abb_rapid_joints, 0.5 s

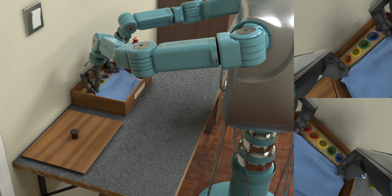R joints 79 6 -75 50 50 -70 45, 643 -63 61, -23 0 -97, 97 0 -23, 0, tips 15 40 124, 22 47 124, 4 47 126. L joints 86 16 -90 57 64 -64 48, 643 119 63, -23 0 -97, -97 0 23, 0, tips 13 -40 125, 21 -48 125, 4 -49 126. Torso joints 276. Base. Camera -27 1277 845, 31 -79 -53, -93 -37 1
T_ROB_R: MoveAbsJ [79.3,5.8,-74.9,49.7,50.4,-69.9,45.3], vmax, fine, tool0;
T_ROB_R: g_MoveTo 0.0;
T_ROB_R: Set_thumb [15.4,40.0,123.7];
T_ROB_R: Set_index [22.1,47.1,124.2];
T_ROB_R: Set_middle [4.1,47.1,125.8];
T_ROB_L: MoveAbsJ [85.7,16.0,-89.8,57.2,64.0,-63.6,47.5], vmax, fine, tool0;
T_ROB_L: g_MoveTo 0.0;
T_ROB_L: Set_thumb [12.8,-40.4,124.9];
T_ROB_L: Set_index [20.8,-48.4,124.7];
T_ROB_L: Set_middle [3.6,-49.1,125.8];
Set_torso [275.8];
Set_base [0.0,0.0,0.0];

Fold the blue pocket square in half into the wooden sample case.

T_ROB_R: MoveAbsJ [79.4,3.4,-74.4,43.9,51.3,-68.2,42.3], vmax, fine, tool0;
T_ROB_R: Set_thumb [16.8,55.9,117.6];
T_ROB_R: Set_index [20.2,38.5,120.2];
T_ROB_R: Set_middle [4.7,39.7,122.1];
T_ROB_L: MoveAbsJ [85.0,13.7,-89.3,52.1,65.1,-62.8,44.3], vmax, fine, tool0;
T_ROB_L: g_MoveTo 0.2;
T_ROB_L: Set_thumb [16.8,-61.3,115.8];
T_ROB_L: Set_index [19.5,-35.6,118.7];
T_ROB_L: Set_middle [4.8,-42.4,121.5];
